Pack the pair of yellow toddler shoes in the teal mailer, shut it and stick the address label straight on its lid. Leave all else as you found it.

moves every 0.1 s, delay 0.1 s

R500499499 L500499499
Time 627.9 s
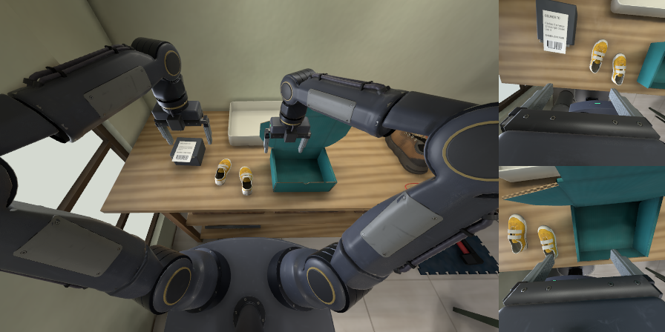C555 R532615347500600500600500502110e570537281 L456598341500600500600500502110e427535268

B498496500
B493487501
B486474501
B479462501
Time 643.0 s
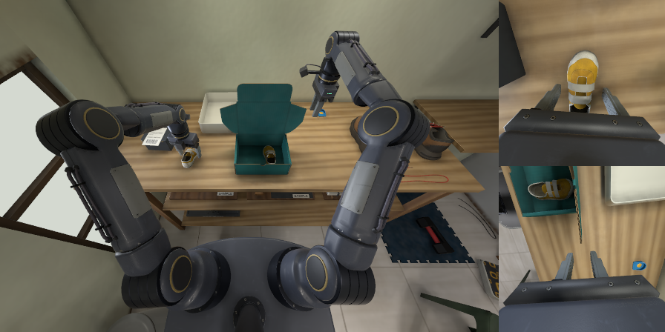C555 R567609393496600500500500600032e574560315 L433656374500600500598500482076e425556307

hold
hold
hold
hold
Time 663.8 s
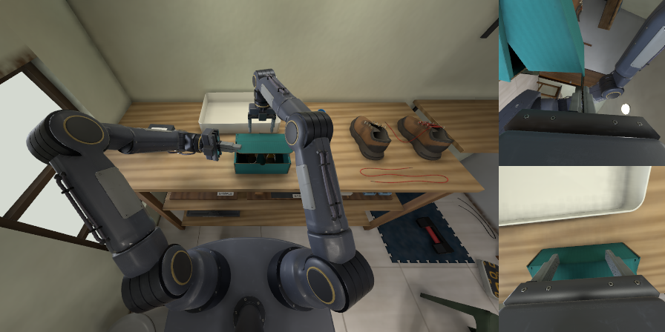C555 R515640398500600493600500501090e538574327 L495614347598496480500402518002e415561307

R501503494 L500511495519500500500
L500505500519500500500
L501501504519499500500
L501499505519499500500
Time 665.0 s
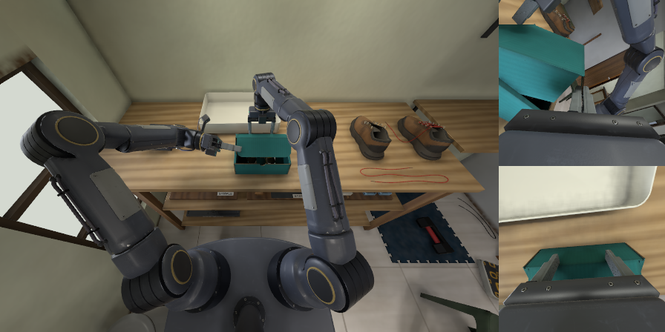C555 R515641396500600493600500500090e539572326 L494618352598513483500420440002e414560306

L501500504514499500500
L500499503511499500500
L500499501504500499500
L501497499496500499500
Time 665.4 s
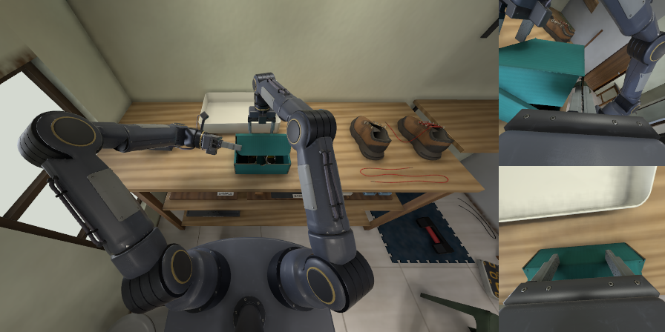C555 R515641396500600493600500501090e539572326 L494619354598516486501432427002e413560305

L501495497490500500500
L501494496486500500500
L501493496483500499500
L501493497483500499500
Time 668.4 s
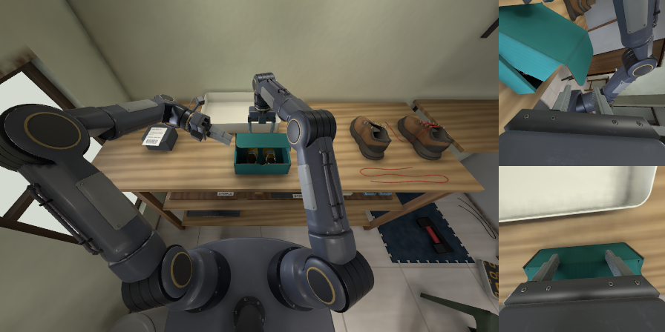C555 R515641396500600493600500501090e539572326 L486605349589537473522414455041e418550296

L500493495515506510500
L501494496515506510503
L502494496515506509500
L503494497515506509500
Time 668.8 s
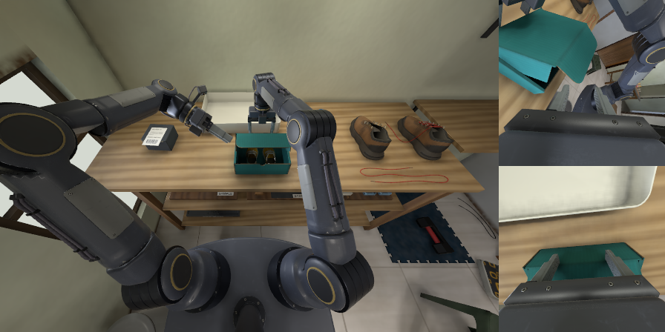C555 R515641396500600493600500501090e539572326 L486603348580555475528430434048e421545290

L504495499514505509500
L506495500515505509504
L508495501515506510500
L510496503515506510500
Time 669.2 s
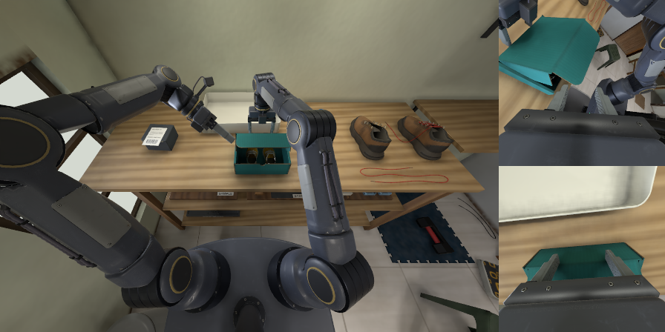C555 R515641396500600493600500501090e539572326 L487601347569570483530451418052e423542284

L512497505515506509500
L513497505515505509504
L513497506515505510500
L514497507515506510500
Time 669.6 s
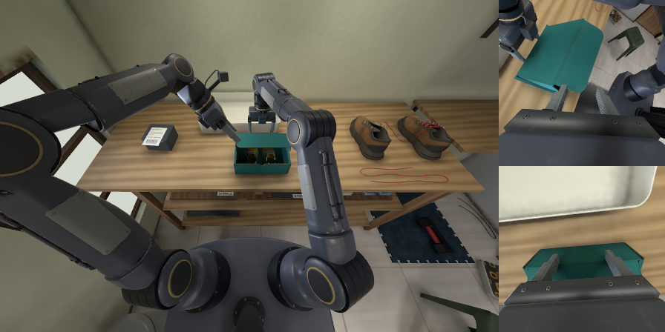C555 R515641396500600493600500501090e539572326 L492599350557582495528475407056e427540282

L515497508515506509500
L515497507515505509504
L515496507515505509500
L514496507515506509500
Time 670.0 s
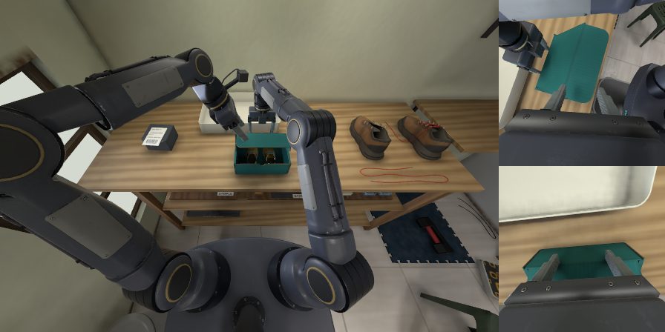C555 R515641396500600493600500501090e539572326 L498598353545589510521501402060e431538281

L514496508515506510500
L514496508515505510503
L515496508515505509500
L513497506513505508500
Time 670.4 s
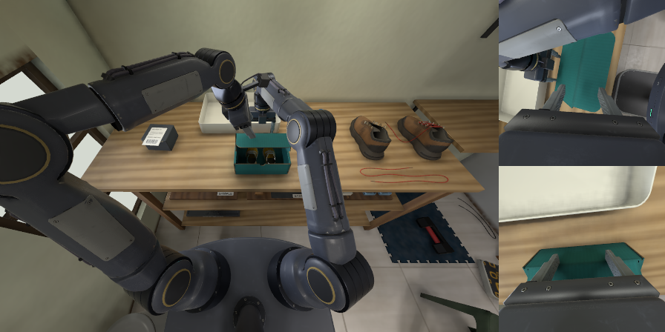C555 R515641396500600493600500501090e539572326 L504597358533590527510525404063e435537281

L510497504511504506500
L508496503508503504500
L504497501504501502500
hold
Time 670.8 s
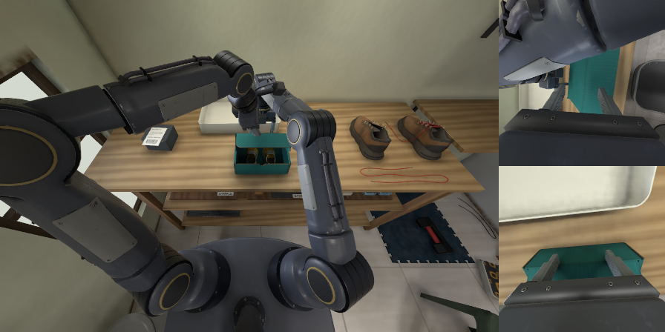C555 R515641396500600493600500501090e539572326 L509595360526588540501541409063e438536281

hold
L499510497
L499520495
L499522493
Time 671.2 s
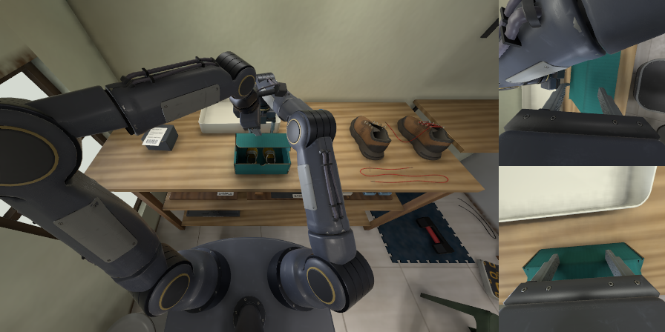C555 R515641396500600493600500501090e539572326 L509597360526587541501542409063e439536281

L499518493
L500516493
L500516492
L500517493
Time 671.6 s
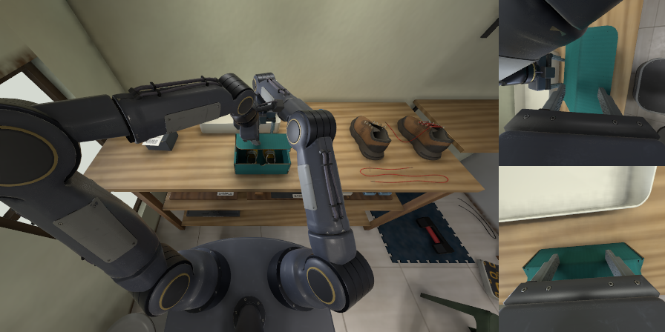C555 R515641396500600493600500501090e539572326 L509606358526587541501542409063e438536281

L500517494
L500517496
L500517499
L500517502
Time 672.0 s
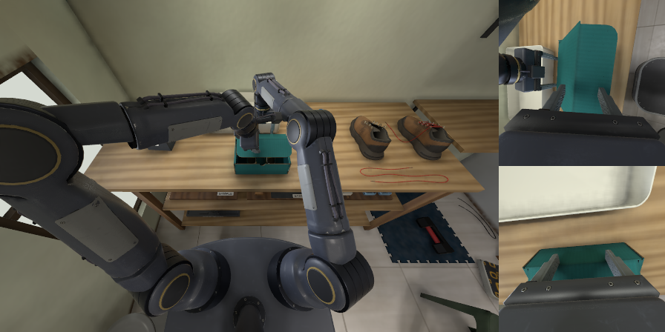C555 R515641396500600493600500501090e539572326 L509613355526587541501542409063e439536282

L500517506
L500515509
L500514510
L500514510
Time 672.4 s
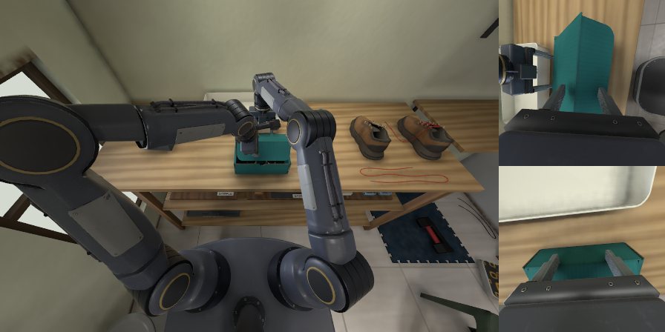C555 R515641396500600493600500501090e539572326 L509620358526588541501542409063e441538285

L500514508
L500514504
L500515500501500501512
L500515498
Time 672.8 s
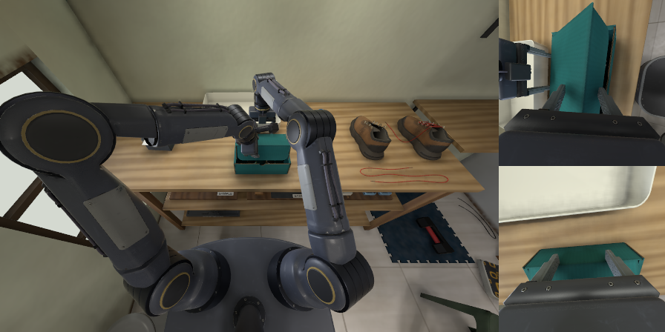C555 R515641396500600493600500500090e539572326 L509627361526588540501542409063e443539290

L500514498501500500522
L500511497
R500500498 L500506495500500500519
L500502494
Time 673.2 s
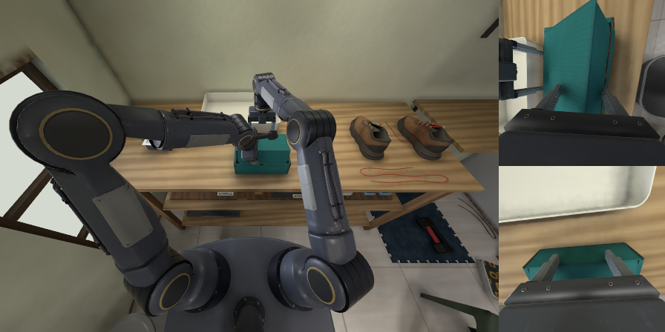C555 R515641396500600493600500500090e539572326 L509633360525588541501542409085e445540291

L500502493
L500506493
L500510493
L500515494
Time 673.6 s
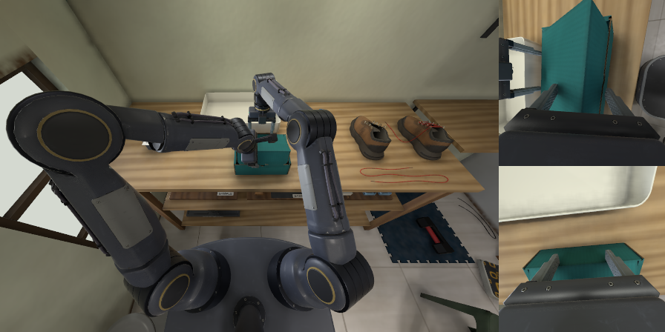C555 R515641396500600493600500501090e539571326 L509634358526587542501543410091e445539290

L500517494
L500515496
L500512497
L500511498
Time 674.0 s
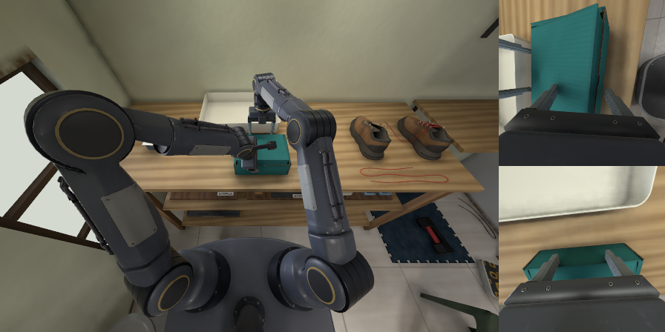C555 R515641396500600493600500501090e539572326 L509640356526587542501543410090e448540291

L500510498
L500506498
hold
hold
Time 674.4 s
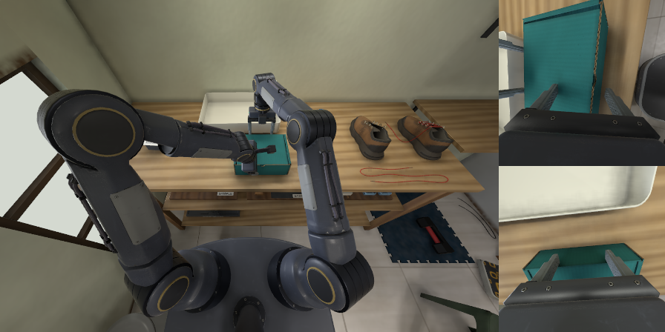C555 R515642396500600493600500501090e539572326 L509644356526587541501543410091e450540293

L499488499
L496475499500500500460
L488464502503500498460
R500497499 L478462504506499496460
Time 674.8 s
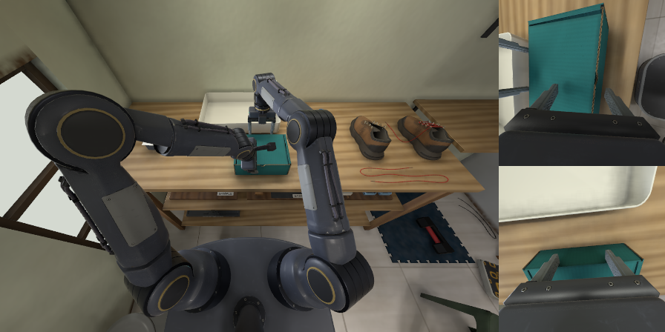C555 R515641396500600493600500501090e539572326 L508639356526587541501543410090e447539290

R500489500 L469474506510497493500
R501480500 L462489506513496490500
R503470498501500500500 L455498506513496490460
R508462495501500500471 L449501505512496491467
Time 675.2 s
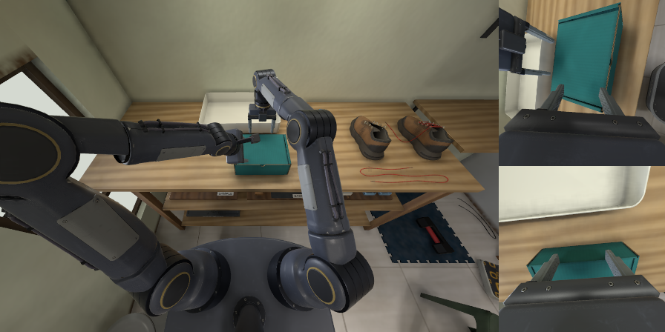C555 R515637396500600493600500501090e539571326 L495628359532578554509554417061e436536279

R517463488502500500500 L447502504510495492500
R525469482503500500460 L446502505509494493500
R528474479503500500460 L445502505509494494500
R528479479503500500460 L444502505510494495500
